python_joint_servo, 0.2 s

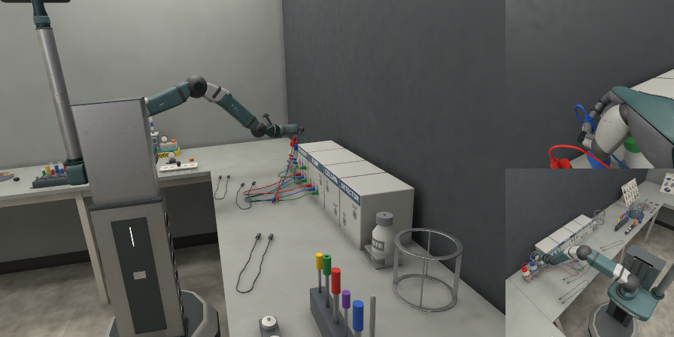R joints 77 63 73 -32 68, 286 -788 212, 71 -57 -41, -57 -81 15, 1, tips 20 35 106, 18 58 107, 7 44 63. Torso joints 690. Base. Camera -1425 -339 588, 95 -11 -30, -14 -99 -8
arm.servo_j([1.337, 1.093, 1.279, -0.562, 1.184])
arm.gripper.move(0.001)
arm.move_thumb(0.020, 0.035, 0.106)
arm.move_index(0.018, 0.058, 0.107)
arm.move_middle(0.007, 0.044, 0.063)
torso.move(0.690)
base.move(0.000, 0.000, 0.000)

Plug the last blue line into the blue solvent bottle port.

arm.servo_j([1.328, 1.179, 1.190, -0.580, 1.233])
arm.gripper.move(0.000)
arm.move_thumb(0.022, 0.059, 0.090)
arm.move_index(0.024, 0.036, 0.093)
arm.move_middle(0.007, 0.045, 0.063)
